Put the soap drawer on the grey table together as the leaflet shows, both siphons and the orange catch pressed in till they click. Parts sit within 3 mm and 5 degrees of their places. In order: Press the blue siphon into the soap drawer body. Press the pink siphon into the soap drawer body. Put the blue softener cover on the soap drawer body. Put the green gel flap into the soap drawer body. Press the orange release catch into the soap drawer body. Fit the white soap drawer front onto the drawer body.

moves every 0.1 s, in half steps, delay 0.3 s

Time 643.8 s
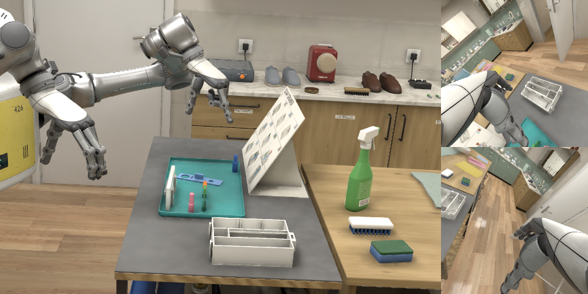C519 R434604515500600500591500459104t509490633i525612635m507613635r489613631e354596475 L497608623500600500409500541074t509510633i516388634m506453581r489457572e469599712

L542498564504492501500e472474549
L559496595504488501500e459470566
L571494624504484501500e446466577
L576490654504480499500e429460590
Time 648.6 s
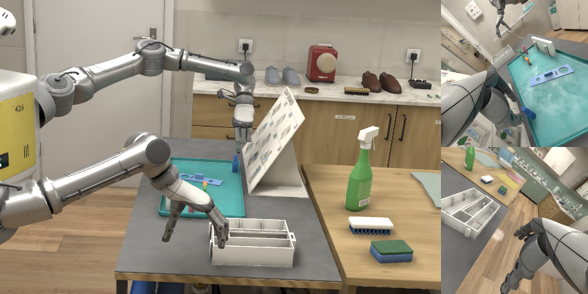C519 R493656543502600500600498496104t509490633i525612635m507613635r489613631e396623495 L524665726501600494498506600017t515473634i517426635m507453580r489457572e443596746

hold
R496498499
R494496499 L496496499
hold
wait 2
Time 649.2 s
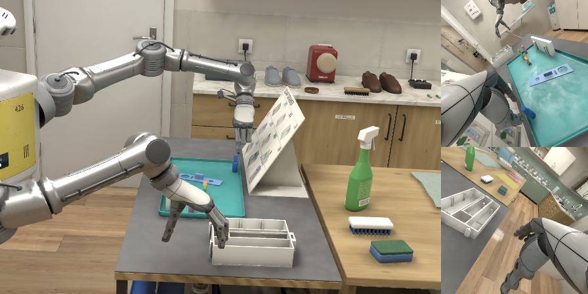C519 R493656543502600500600498496104t509490633i525612635m507613635r489613631e396623495 L524666726500600495499505600017t515473634i517426635m507453580r489457572e443596746

L493506494t500498500i499501500
L490514491t501496500i500504500
L489524493
L495528497t500496500i500504500
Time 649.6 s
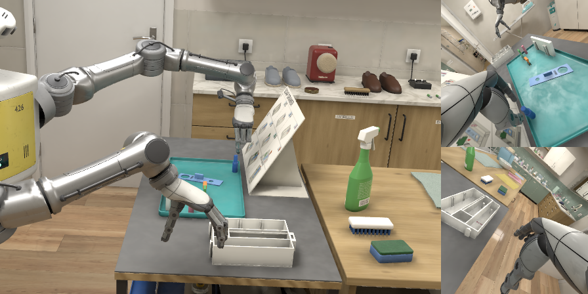C519 R493655543502600500600498496104t509490633i525612635m507613635r489613631e396623495 L524665726500600495499505600017t515473634i517426635m507453580r489457572e443596746

L496524499t500497500i500504500
L498514500t500497500i500504500
Lt500497500i500504500
Lt500497500i500504500
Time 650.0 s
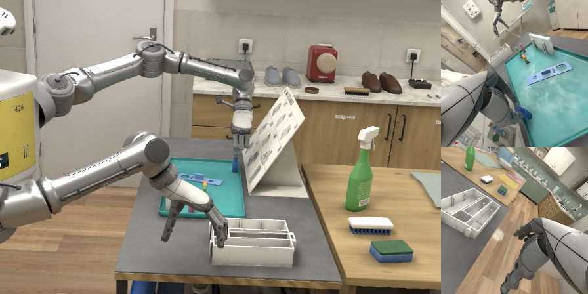C519 R493655543502600500600498496104t509490633i525612635m507613635r489613631e396623495 L523671725500600495499505600010t515468634i517430635m507453580r489457572e443597747

Lt500497500i500505500
Lt501497500i501505500
Lt501497500i501505500
Lt501486495i502514494m500500499r500500498
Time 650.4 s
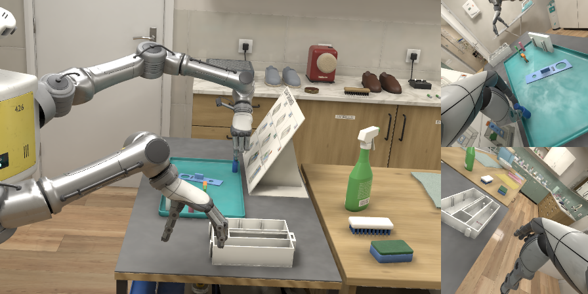C519 R493655543502600500600498496104t509490633i525612635m507613635r489613631e396623495 L523672725500600495499505600005t516465634i517435635m507453580r489457572e443598746

L494496499t503470487i505529485m500500497r500500497
L495496497t506458477i509539475m500500496r500500497
Lt505460479i508538477r500500497
L496496499t505460479m500500497r500500497
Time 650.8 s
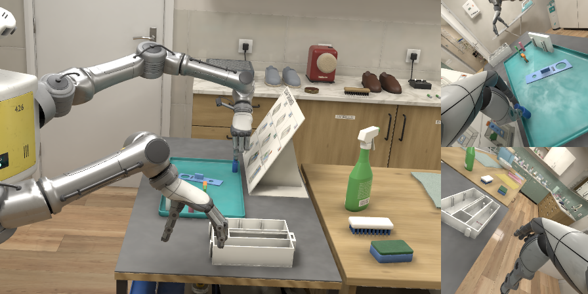C519 R493655543502600500600498496104t509490633i525612635m507613635r489613631e396623495 L523672725500600495499505600001t516463634i517439635m507453580r489457571e443598746

Lt505460479i508539476m500500497r500500497
Lt505461479m500500497r500499497
L496490499t505460479m500500497r500499497
L496476499t505460479m500500497r500499497
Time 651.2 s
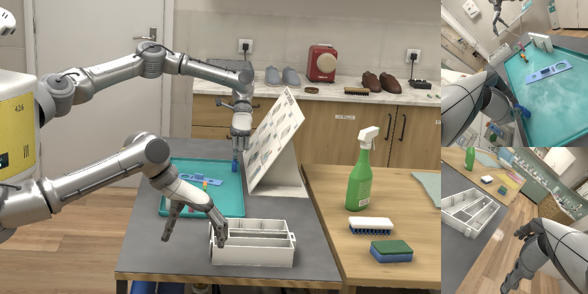C519 R493655543502600500600498496104t509490633i525612635m507613635r489613631e396623495 L522672724500600495499505600000t517462633i518439635m507453575r489457567e443598747

L498454491t505461479m500500497r500499497
L502430476t505461479m500500497e504478493
L505422452t505460479m500499497r500499498
L508432426t505461479r500499499
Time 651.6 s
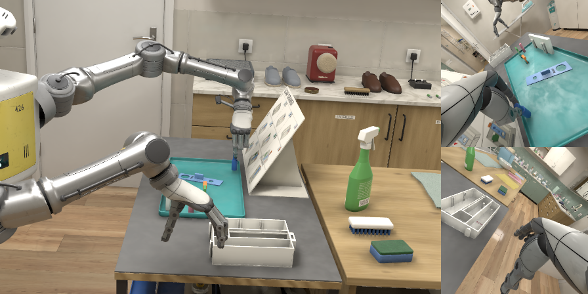C519 R493655543502600500600498496104t509490633i525612635m507613635r489613631e396623495 L522669724500600495499505600000t517462633i518439635m507453572r489455563e442597747

L511450406t505461479r500499499
L514464392t505461479
L515474388t505461479
L515482388498498500500t505461479e535496465
